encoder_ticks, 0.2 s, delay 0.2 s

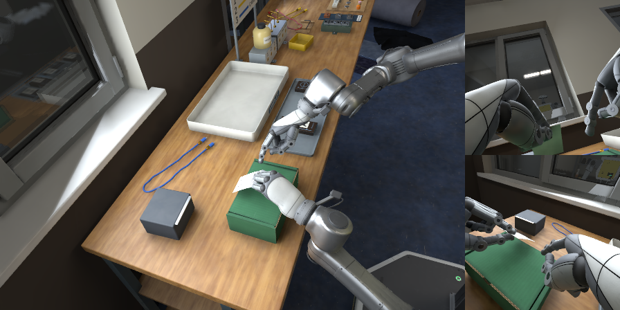R joints 36 40 -52 123 32 -66 70, 566 -33 921, -10 41 -91, 97 25 0, 0, tips 27 85 102, 31 119 131, 5 43 70, -11 41 63. L joints 1 17 -25 103 -93 -12 124, 604 81 952, 80 -43 -43, -51 -9 -86, 0, tips 17 -43 134, 18 -55 135, 7 -48 68, -12 -47 60. Torso joints 755. Base. Camera 363 619 1644, 35 -61 -71, -92 -38 -12
2456,2498,1460,3448,2416,1293,2839,0,27,85,102,31,119,131,5,43,70,-11,41,63,2064,2239,1762,3219,989,1916,3464,0,17,-43,134,18,-55,135,7,-48,68,-12,-47,60,755,0,0,2048

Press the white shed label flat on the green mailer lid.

2457,2493,1458,3447,2413,1291,2841,0,27,85,102,31,119,131,6,43,70,-10,41,64,2048,2241,1738,3232,959,1899,3486,0,17,-54,130,20,-44,131,7,-48,69,-11,-46,60,755,0,0,2048
